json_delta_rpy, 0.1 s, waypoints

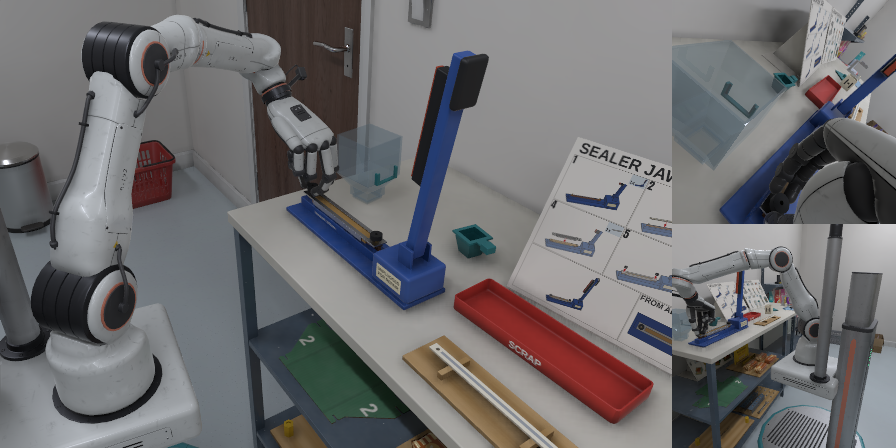R 550 287 75, 0 0 -100, 40 -92 0, 20, tips 21 46 176, 33 88 178, 9 87 178, -14 57 94, -30 55 84. Base. Camera 98 -782 670, 37 77 -52, 90 -43 1

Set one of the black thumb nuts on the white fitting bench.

{"arm": {"position": {"x": -0.7, "y": -0.9, "z": 1.1}, "rotation": {"roll": -0.1, "pitch": -0.5, "yaw": 15.1}, "grip": 0.14, "thumb": {"thumb_x": -0.1, "thumb_y": -0.6, "thumb_z": 0.3}, "index": {"index_x": 0.0, "index_y": -2.2, "index_z": 0.4}, "middle": {"middle_x": 0.0, "middle_y": -2.5, "middle_z": 0.4}, "ring": {"ring_x": -0.9, "ring_y": 0.2, "ring_z": -0.5}, "little": {"little_x": 0.1, "little_y": 0.2, "little_z": 0.1}}, "base": {"forward": 0.3, "left": 0.2, "turn_left": 0.0}}
